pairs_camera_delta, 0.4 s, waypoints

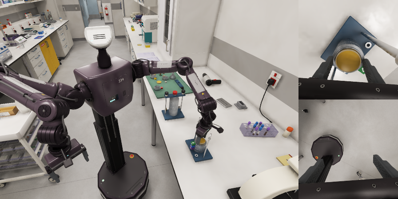R -309 277 620, 1 81 59, -69 43 -58, 110. L 331 253 982, 1 81 59, -72 42 -56, 66. Base. Camera 901, -1 -81 -59

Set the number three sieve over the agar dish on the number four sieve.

R: position x=+0 y=+0 z=+0 | L: position x=-3 y=-124 z=-80 rotation rx=-0.1 ry=+0.0 rz=+0.1 grip=+2 | base forward=+0 left=+0 turn_left=+0.0
